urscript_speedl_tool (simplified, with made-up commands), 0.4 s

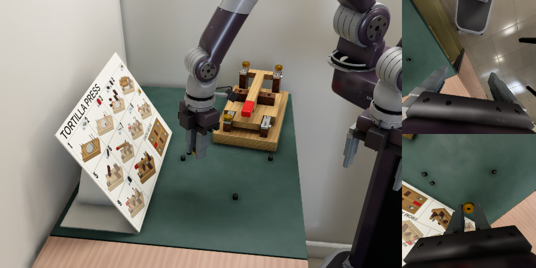R -15 616 848, -7 100 -4, 66 2 -75, 24. L 342 546 676, 0 100 0, 73 0 -68, 94. Base. Camera 1602, 0 56 83, 100 1 0

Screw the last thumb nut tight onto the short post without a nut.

right: speedl(in_tool([0.195, -0.001, -0.137, -0.12, 0.05, -1.08]), a=5)
right: rq_move(254)
left: speedl(in_tool([0.000, 0.000, 0.000, 0.00, 0.00, 0.00]), a=5)
left: rq_move(0)
set_base([0.000, 0.000, 0.000])
